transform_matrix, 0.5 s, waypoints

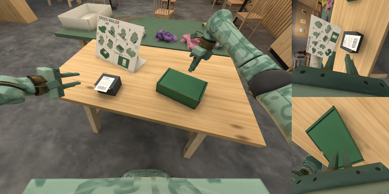R 624 -249 162, -7 16 -99, 61 -77 -16, 14. L 515 317 193, 77 -39 -51, -51 11 -85, 30. Base. Head 0 53. Camera 163 0 528, 60 0 -80, 0 -100 0
right matrix: 0.787 0.613 -0.069 0.624 0.616 -0.773 0.155 -0.249 0.042 -0.165 -0.985 0.162; gripper: 0.014
left matrix: -0.388 -0.507 0.770 0.515 -0.915 0.112 -0.388 0.317 0.111 -0.855 -0.507 0.193; gripper: 0.030
base: 0.000 0.000 0.000
head: -0.001 0.932

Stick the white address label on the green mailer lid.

right matrix: 0.787 0.613 -0.068 0.623 0.615 -0.773 0.156 -0.249 0.043 -0.165 -0.985 0.163
left matrix: -0.577 -0.338 0.744 0.529 -0.817 0.253 -0.519 0.284 -0.013 -0.907 -0.421 0.192
head: -0.003 0.930
